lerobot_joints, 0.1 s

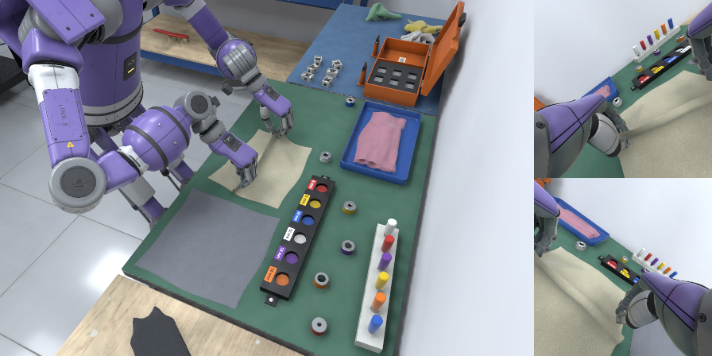R joints 65 45 -72 131 12 -89 78, 422 -104 48, 5 0 -100, 100 -3 5, 0, tips 15 43 124, 21 53 126, 4 50 125, -13 51 122. L joints 39 28 -41 129 3 -90 47, 429 90 48, 5 0 -100, -100 3 -5, 0, tips 16 -42 122, 20 -57 124, 4 -58 124, -12 -55 122. Torso joints 437. Base. Camera 729 -673 731, -27 63 -73, 92 39 0
{"right_j1.pos": 65.4, "right_j2.pos": 44.6, "right_j3.pos": -72.1, "right_j4.pos": 130.7, "right_j5.pos": 12.4, "right_j6.pos": -88.9, "right_j7.pos": 78.0, "right_grip.pos": 0, "right_thumb_x.pos": 14.6, "right_thumb_y.pos": 43.0, "right_thumb_z.pos": 123.8, "right_index_x.pos": 21.1, "right_index_y.pos": 53.3, "right_index_z.pos": 125.5, "right_middle_x.pos": 3.5, "right_middle_y.pos": 50.2, "right_middle_z.pos": 125.2, "right_ring_x.pos": -12.6, "right_ring_y.pos": 51.1, "right_ring_z.pos": 122.0, "left_j1.pos": 39.1, "left_j2.pos": 28.3, "left_j3.pos": -40.7, "left_j4.pos": 128.9, "left_j5.pos": 2.8, "left_j6.pos": -90.2, "left_j7.pos": 46.7, "left_grip.pos": 0, "left_thumb_x.pos": 15.8, "left_thumb_y.pos": -42.3, "left_thumb_z.pos": 121.7, "left_index_x.pos": 20.4, "left_index_y.pos": -57.1, "left_index_z.pos": 123.8, "left_middle_x.pos": 4.0, "left_middle_y.pos": -58.1, "left_middle_z.pos": 124.3, "left_ring_x.pos": -12.4, "left_ring_y.pos": -55.4, "left_ring_z.pos": 121.5, "t1.pos": 436.8, "forward.pos": 0.0, "left.pos": 0.0, "turn_left.pos": 0.0}

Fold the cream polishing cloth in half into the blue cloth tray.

{"right_j1.pos": 65.4, "right_j2.pos": 44.3, "right_j3.pos": -72.1, "right_j4.pos": 130.7, "right_j5.pos": 12.5, "right_j6.pos": -89.5, "right_j7.pos": 78.1, "right_grip.pos": 0, "right_thumb_x.pos": 15.1, "right_thumb_y.pos": 41.0, "right_thumb_z.pos": 123.8, "right_index_x.pos": 21.1, "right_index_y.pos": 54.3, "right_index_z.pos": 125.0, "right_middle_x.pos": 3.6, "right_middle_y.pos": 53.7, "right_middle_z.pos": 125.2, "right_ring_x.pos": -12.6, "right_ring_y.pos": 55.1, "right_ring_z.pos": 122.0, "left_j1.pos": 38.9, "left_j2.pos": 28.3, "left_j3.pos": -40.8, "left_j4.pos": 128.6, "left_j5.pos": 2.6, "left_j6.pos": -89.7, "left_j7.pos": 46.8, "left_grip.pos": 0, "left_thumb_x.pos": 16.1, "left_thumb_y.pos": -44.6, "left_thumb_z.pos": 121.0, "left_index_x.pos": 20.2, "left_index_y.pos": -54.8, "left_index_z.pos": 123.0, "left_middle_x.pos": 4.0, "left_middle_y.pos": -57.7, "left_middle_z.pos": 124.2, "left_ring_x.pos": -12.4, "left_ring_y.pos": -55.3, "left_ring_z.pos": 121.6, "t1.pos": 436.8, "forward.pos": 0.0, "left.pos": 0.0, "turn_left.pos": 0.0}
